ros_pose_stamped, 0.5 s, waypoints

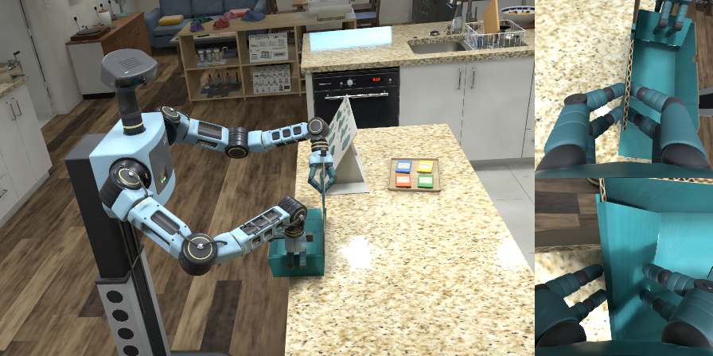R 522 -102 960, 0 22 -98, 0 98 22, 43, tips 19 -31 116, 19 29 116, -19 28 115, -19 -29 116. L 610 147 1071, 3 -64 -77, -99 -13 7, 0, tips 19 9 127, 19 -4 125, -19 -6 126, -19 6 126. Base. Camera 631 -1441 1969, -12 88 -46, 99 8 -10
right_pose: {position: {x: 0.5216, y: -0.1023, z: 0.9600}, orientation: {x: -0.001, y: 0.994, z: 0.110, w: 0.001}}
right_gripper: {position: 0.0435}
right_thumb: {thumb_x: 0.0185, thumb_y: -0.0308, thumb_z: 0.1165}
right_index: {index_x: 0.0186, index_y: 0.0289, index_z: 0.1163}
right_middle: {middle_x: -0.0186, middle_y: 0.0278, middle_z: 0.1152}
right_ring: {ring_x: -0.0186, ring_y: -0.0292, ring_z: 0.1160}
left_pose: {position: {x: 0.6096, y: 0.1473, z: 1.0712}, orientation: {x: 0.714, y: -0.611, z: 0.233, w: 0.249}}
left_gripper: {position: 0.0000}
left_thumb: {thumb_x: 0.0189, thumb_y: 0.0090, thumb_z: 0.1268}
left_index: {index_x: 0.0186, index_y: -0.0041, index_z: 0.1245}
left_middle: {middle_x: -0.0186, middle_y: -0.0063, middle_z: 0.1259}
left_ring: {ring_x: -0.0186, ring_y: 0.0063, ring_z: 0.1256}
base: {forward: 0.0000, left: 0.0000, turn_left: 0.000}

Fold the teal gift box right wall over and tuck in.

right_pose: {position: {x: 0.5213, y: -0.1059, z: 0.9451}, orientation: {x: 0.000, y: 0.998, z: 0.062, w: 0.002}}
right_gripper: {position: 0.0383}
right_thumb: {thumb_x: 0.0185, thumb_y: -0.0282, thumb_z: 0.1139}
right_index: {index_x: 0.0186, index_y: 0.0259, index_z: 0.1143}
right_middle: {middle_x: -0.0186, middle_y: 0.0252, middle_z: 0.1126}
right_ring: {ring_x: -0.0186, ring_y: -0.0258, ring_z: 0.1136}
left_pose: {position: {x: 0.6098, y: 0.1479, z: 1.0697}, orientation: {x: 0.715, y: -0.611, z: 0.232, w: 0.249}}
left_thumb: {thumb_x: 0.0191, thumb_y: -0.0055, thumb_z: 0.1194}
left_index: {index_x: 0.0186, index_y: 0.0185, index_z: 0.1085}
left_middle: {middle_x: -0.0186, middle_y: 0.0197, middle_z: 0.1075}
left_ring: {ring_x: -0.0186, ring_y: -0.0199, ring_z: 0.1065}
base: {forward: -0.0001, left: 0.0002, turn_left: 0.000}
